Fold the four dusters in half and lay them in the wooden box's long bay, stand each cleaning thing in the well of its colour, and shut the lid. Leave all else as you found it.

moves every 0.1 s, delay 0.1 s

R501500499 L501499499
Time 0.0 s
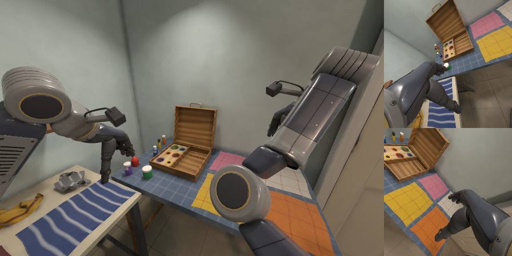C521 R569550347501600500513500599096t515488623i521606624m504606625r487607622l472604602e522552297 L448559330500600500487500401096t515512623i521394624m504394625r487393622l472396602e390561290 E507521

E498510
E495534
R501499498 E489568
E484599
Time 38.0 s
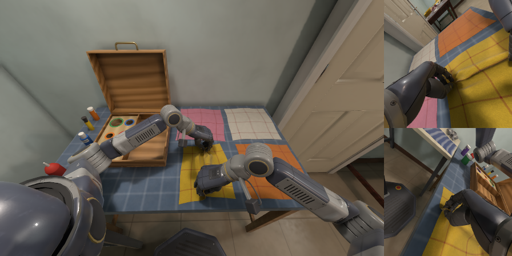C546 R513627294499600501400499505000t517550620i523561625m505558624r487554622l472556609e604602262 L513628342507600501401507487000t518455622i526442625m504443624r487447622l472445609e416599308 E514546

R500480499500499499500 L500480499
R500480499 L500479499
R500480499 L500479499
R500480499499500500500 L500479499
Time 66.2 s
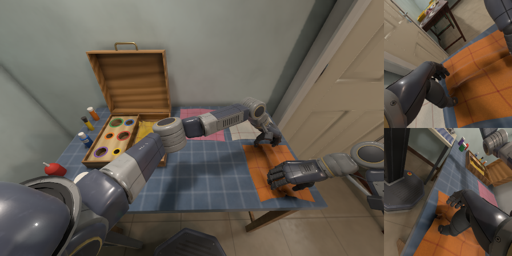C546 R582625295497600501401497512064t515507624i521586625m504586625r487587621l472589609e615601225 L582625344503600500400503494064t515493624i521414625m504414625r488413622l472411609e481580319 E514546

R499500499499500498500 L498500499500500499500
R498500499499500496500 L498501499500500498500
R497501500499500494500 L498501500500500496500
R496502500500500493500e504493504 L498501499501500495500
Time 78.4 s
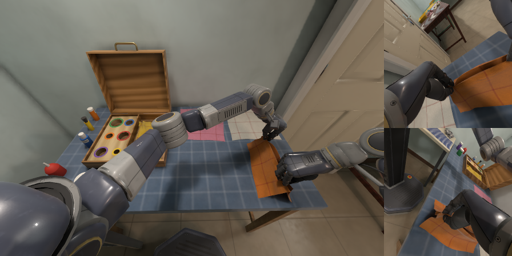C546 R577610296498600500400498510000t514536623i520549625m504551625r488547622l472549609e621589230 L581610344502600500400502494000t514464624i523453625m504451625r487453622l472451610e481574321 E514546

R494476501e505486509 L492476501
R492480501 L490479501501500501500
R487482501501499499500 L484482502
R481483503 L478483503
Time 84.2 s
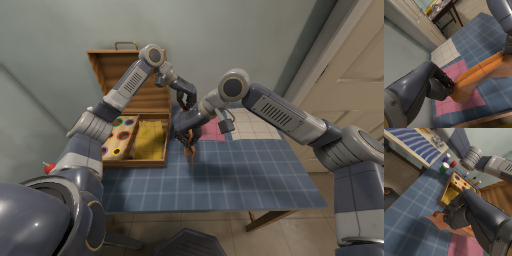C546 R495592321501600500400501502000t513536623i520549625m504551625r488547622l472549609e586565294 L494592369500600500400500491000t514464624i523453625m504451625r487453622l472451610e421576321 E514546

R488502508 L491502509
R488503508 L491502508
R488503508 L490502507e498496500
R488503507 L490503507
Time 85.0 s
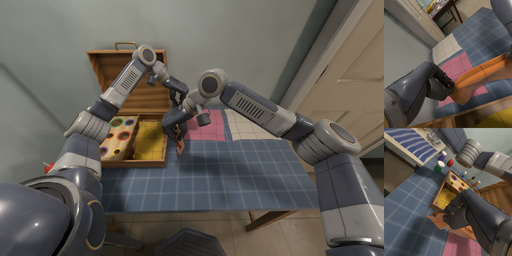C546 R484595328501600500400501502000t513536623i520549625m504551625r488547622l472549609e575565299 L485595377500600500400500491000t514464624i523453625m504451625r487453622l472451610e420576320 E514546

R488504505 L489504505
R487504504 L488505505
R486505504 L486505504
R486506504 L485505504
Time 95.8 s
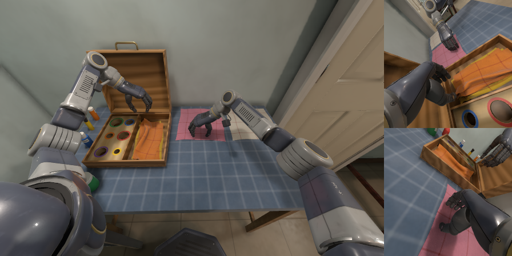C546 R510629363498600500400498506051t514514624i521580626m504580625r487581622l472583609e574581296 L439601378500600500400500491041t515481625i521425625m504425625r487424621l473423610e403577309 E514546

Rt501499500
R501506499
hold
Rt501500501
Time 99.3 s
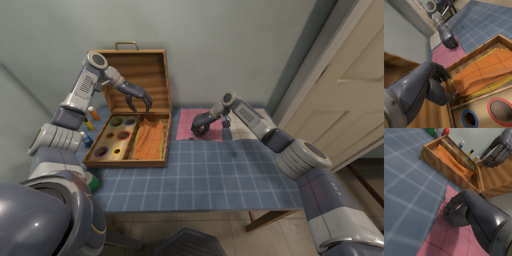C546 R510630363496600501400496506000t515542622i521554624m504556624r487552622l472555610e573581296 L439601378500600500400500491041t515481625i521425625m504425625r487424621l473423610e403577309 E514546

R503498498500500499500i500502501
R503495498
R502493498
R501494498t500491501i500508501m500507501r500509501l498508502
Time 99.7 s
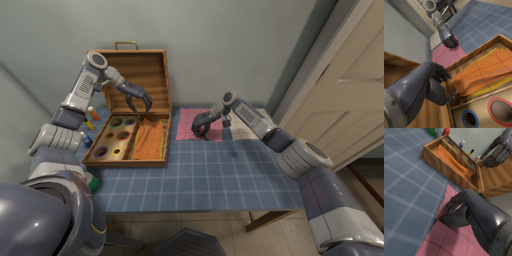C546 R510629363497600500400497506006t515536624i521557625m504557625r487552622l472554610e574581296 L439601378500600500400500491041t515481625i521425625m504425625r487424621l473423610e403577309 E514546

Rt500479501i500521501m500519501r499523502l498520503
Rt500472500i500526500m500523500r500533500l499528501
Rt500477499i500523499m500523499r501524499l502522498
Rm500515499l501514497
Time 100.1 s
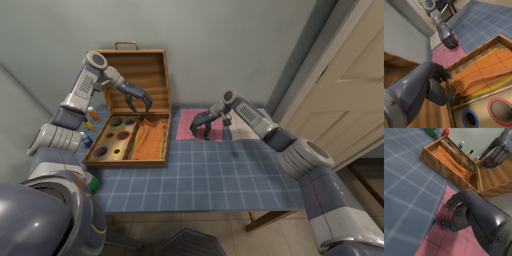C546 R510628362497600500400497506041t515518625i521575626m504574626r487573624l470573613e574580296 L439601378500600500400500491041t515481625i521425625m504425625r487424621l473423610e403577309 E514546

Rr500507499l502509498
Ri500502500l501507498
Rl500507498
Rl500503499
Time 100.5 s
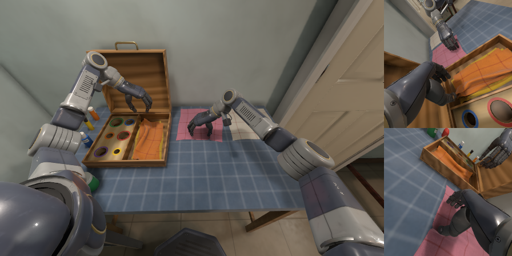C546 R510628362497600500400497506068t515505624i521588625m504588625r487588622l472588610e574580296 L439601378500600500400500491041t515481625i521425625m504425625r487424621l473423610e403577309 E514546

hold
hold
R500500498500500499500t500501500i500499500m500499500r500499500l500499500
Rt500502500m500500501r500497500l500497501
R500501497500500499500t501507500i500497500m500499500r500494500l500495500
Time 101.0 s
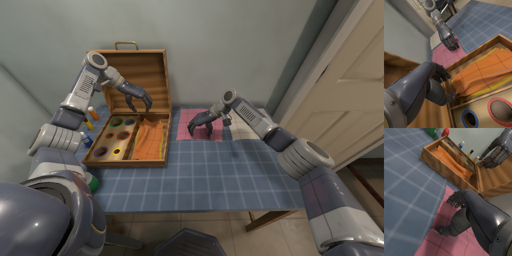C546 R510628362497600500400497506068t515505624i521588625m504588625r487589622l472590609e574580296 L439601378500600500400500491041t515481625i521425625m504425625r487424621l473423610e403577309 E514546

R500501497500500499500t500501500i500499500m500498500r500499500l500499500
Rl500502500
Rm500499500l500501500
Rl500501500
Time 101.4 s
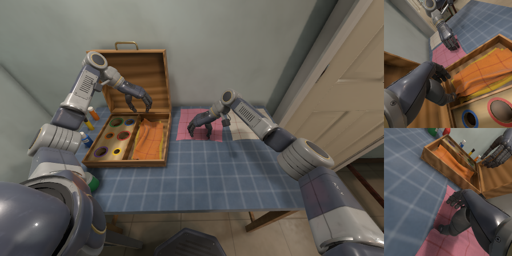C546 R510628362499600500400499506064t515508624i521587625m504587625r487586622l472588609e574580296 L439601378500600500400500491041t515481625i521425625m504425625r487424621l473423610e403577309 E514546

hold
R501500498l500501500
R501502498
R501504499
R500505499
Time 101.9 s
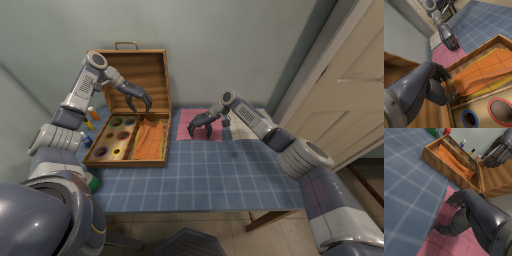C546 R510629362499600500400499506065t515507624i521587625m504586625r487587622l472589609e574581296 L439601378500600500400500491041t515481625i521425625m504425625r487424621l473423610e403577309 E514546

R500505498
R501506498
R501507499t501501501
hold
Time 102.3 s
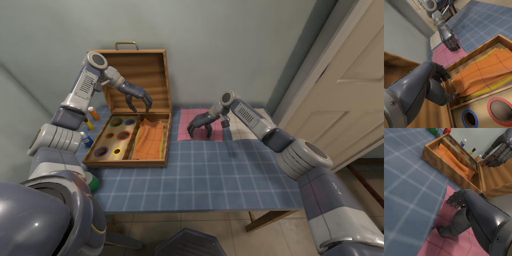C546 R510630362499600500400499506065t514506624i521587625m504586625r487587622l472589609e574581297 L439601378500600500400500491041t515481625i521425625m504425625r487424621l473423610e403577309 E514546

R502506499t501502501r500497500l500497500
Rt501509500i500496500m500499500r500494500l500494500
Rt501516499i500492500m500496500
R502505498t501525497i499488499m500494499
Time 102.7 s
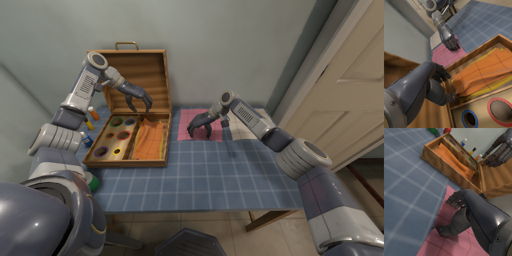C546 R510630362500600500400500506062t515508624i521584625m504586625r487582622l472583609e573581297 L439601378500600500400500491041t515481625i521425625m504425625r487424621l473423610e403577309 E514546

Rt502529496i499487499m500492499r500498500l500499500
Ri500489499m500492499r500496500l500496500
Rt501519497m500494500r500495500l500495500
Rt501505499i500499500m500498500r500497500l500497500
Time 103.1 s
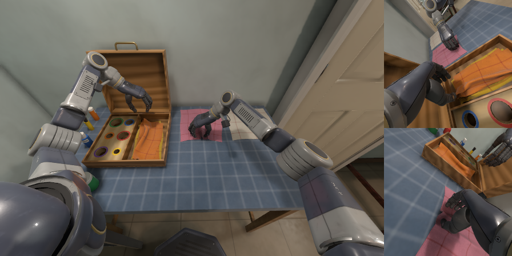C546 R510630362499600500400499506032t516529622i520573624m504578624r487579622l472581609e573581296 L438601378500600500400500491041t515481625i521425625m504425625r487424621l473423610e403577309 E514546

Rt499488502i500506501m500503501r500502500l500502500
Rt499481503i501511501m500506501r500504500l500505500
R501503498t499481503i501512502r500504500
Rt499480502i501511501m500505501
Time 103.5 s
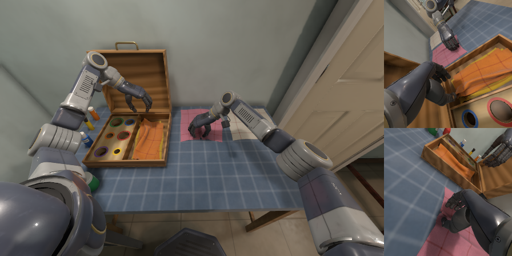C546 R510630362498600500400498506038t515526623i521578625m504579625r487580622l472583609e573581296 L439601378500600500400500491041t515481625i521425625m504425625r487424621l473423610e403577309 E514546

Rt500479502i500507501
Rt500479501i500505500m500501500
Rt500479501
Rt500479500i500498500m500499500
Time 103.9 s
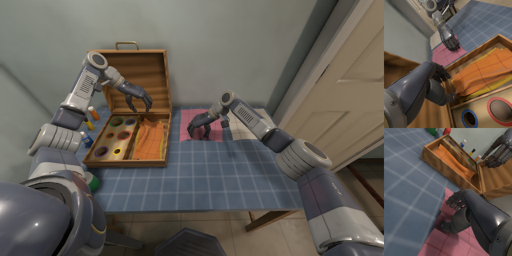C546 R509630362498600500400498506050t515518624i521584626m504582625r487581622l472583609e574581296 L439601378500600500400500491041t515481625i521425625m504425625r487424621l473423610e403577309 E514546

R505506499t500490500m500497500r500498500l500498500
Rt500497500i500496500
Rt500498500i500500499m500500501r500497500l500497500
Rt501507500i500496500m500498500r500496500l500496500
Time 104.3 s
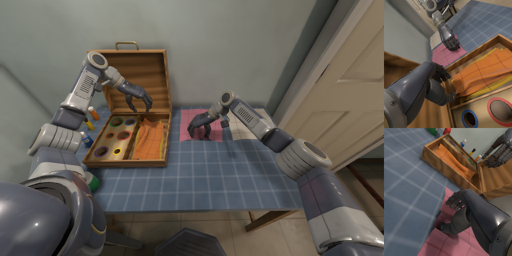C546 R510630362499600500400499506050t515516624i521582626m504579625r487580622l472582609e573581297 L439601378500600500400500491041t515481625i521425625m504425625r487424621l473423610e403577309 E514546

Rt501515498i500491499m500495499r500496500l500496500
Rt502525495i500485498m500491498r500497500l500497500
Rt502528493i500485498m500489498r500497500l500497500
Rt502524494m500492499r500495500l500495500
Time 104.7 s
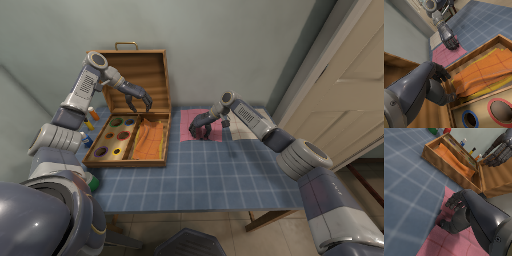C546 R510630362499600500400499506023t516533621i521570624m504572624r487575622l472577609e573581296 L439601378500600500400500491041t515481625i521425625m504425625r487424621l473423610e403577309 E514546

Rt501510497r500494500l500495500
Rt499496502i500499500m500500501r500497500l500497500
R503503498t498484505i500505501m500504501r500501500l500501500
Rt498478506i500508502m500506502r500504500l500503500
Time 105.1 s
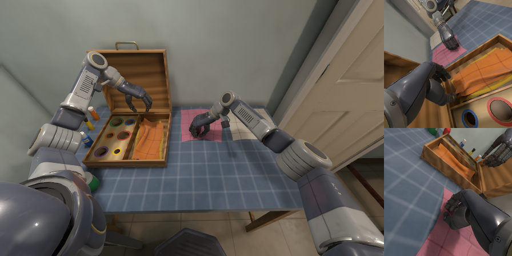C546 R510630362498600500400498506013t516539620i521566623m504568624r487571622l472573609e574582296 L439601378500600500400500491041t515481625i521425625m504425625r487424621l473423610e403577309 E514546

Rt499480504i500508502m500506502l500503500
Rt499481503i500508502m500505502
Rt499481502i500508501m500505501
Rt499481502i501507501
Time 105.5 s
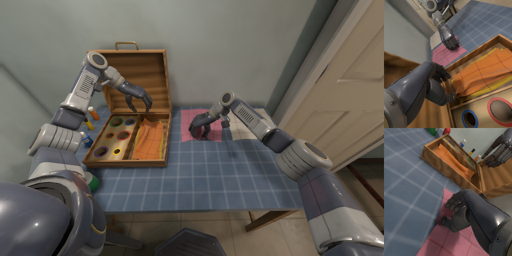C546 R510630362498600500400498506030t515527623i521572625m504572625r487574622l472575609e574581296 L439601378500600500400500491041t515481625i521425625m504425625r487424621l473423610e403577309 E514546

Rt499482502m500504501
Rt500482502
Rt500491502i500499500m500499500r500498500l500499500
Rt500504500i499495499m500498499r500495500l500496500
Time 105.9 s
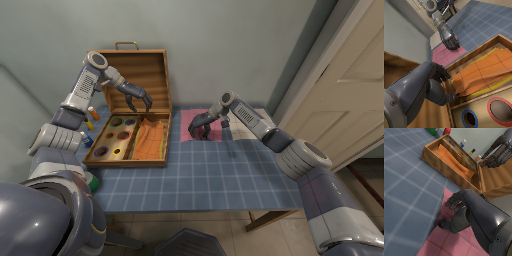C546 R509630362498600500400498506038t515523624i521576626m504575626r487574622l472575609e574581296 L439601378500600500400500491041t515481625i521425625m504425625r487424621l473423610e403577309 E514546

R505506499t501515497i499490498m500495498
Rt502523494i499486497m500493498l500497500
R501505499t502523493i500487498m500493499r500498500l500498500
Ri500491498m500494499r500497500l500497500
